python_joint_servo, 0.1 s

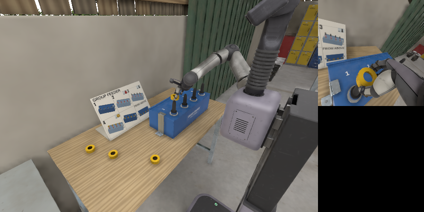R joints 131 39 56 129 72 86 -26, 466 -104 276, 33 19 -92, 50 -87 0, 46, tips 13 11 104, 20 70 105, 5 70 105, -8 36 48. Torso joints 805. Base. Camera -24 619 713, 57 -65 -50, -76 -65 0
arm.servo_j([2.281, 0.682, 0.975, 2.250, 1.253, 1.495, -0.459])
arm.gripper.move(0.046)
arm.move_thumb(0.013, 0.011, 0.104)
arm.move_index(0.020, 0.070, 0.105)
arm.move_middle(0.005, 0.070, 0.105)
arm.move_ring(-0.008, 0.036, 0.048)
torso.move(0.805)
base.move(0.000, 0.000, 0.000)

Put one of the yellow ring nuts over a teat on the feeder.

arm.servo_j([2.275, 0.678, 0.974, 2.250, 1.249, 1.493, -0.452])
arm.gripper.move(0.032)
arm.move_thumb(0.014, 0.029, 0.101)
arm.move_index(0.019, 0.062, 0.104)
arm.move_middle(0.005, 0.060, 0.103)
arm.move_ring(-0.008, 0.035, 0.048)
